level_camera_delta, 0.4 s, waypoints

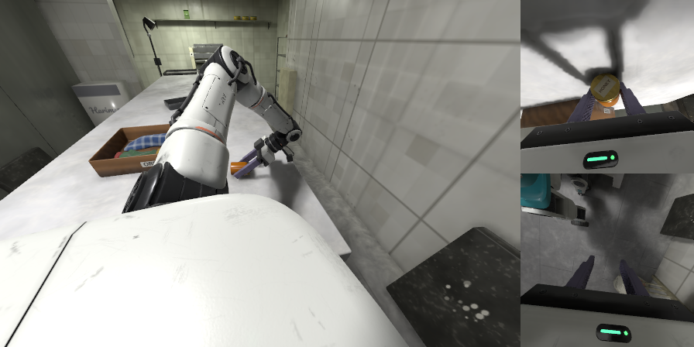R 323 313 -271, 0 100 0, 95 0 31, 61. L -89 423 565, -77 64 -2, 4 1 -100, 55. Base. Head 72 38. Camera 443, 0 62 79, 100 0 0

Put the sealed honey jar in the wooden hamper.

R500500500500500500500 L500500500500500500495 B500500500
